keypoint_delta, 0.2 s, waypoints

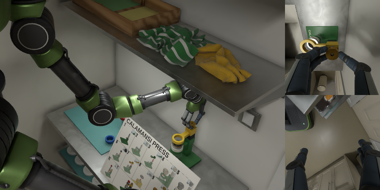R 244 974 393, 0 100 0, 100 0 7, 126, tips 0 -75 146, 12 74 147, -12 74 147. L 257 873 980, 0 100 0, 83 0 56, 24, tips 0 22 145, 12 -20 147, -12 -18 147. Base. Camera 1088, 2 59 80, 100 -4 0

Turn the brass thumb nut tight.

R500500500500500500500500500 L500499501496500512503500490t500502500i500499500m500499500 B500500500
